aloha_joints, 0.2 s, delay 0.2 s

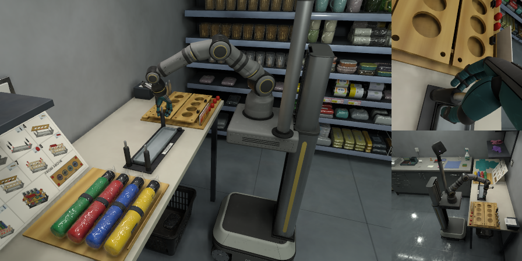R joints -30 43 -16 77 0 73 138, 513 125 937, 18 29 -94, -49 -80 -34, 34, tips 9 17 104, 18 64 105, 4 63 106. Torso joints 580. Base. Camera -8 1180 1524, 27 -82 -51, -95 -30 -2
[-0.527, 0.754, -0.285, 1.349, -0.003, 1.281, 2.416, 0.42, 0.009, 0.017, 0.104, 0.018, 0.064, 0.105, 0.004, 0.063, 0.106, 0.580, 0.000, 0.000, 0.000]

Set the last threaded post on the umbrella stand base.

[-0.530, 0.695, -0.295, 1.321, -0.029, 1.357, 2.376, 0.43, 0.012, 0.016, 0.104, 0.017, 0.063, 0.105, 0.003, 0.063, 0.105, 0.580, 0.000, 0.000, 0.000]
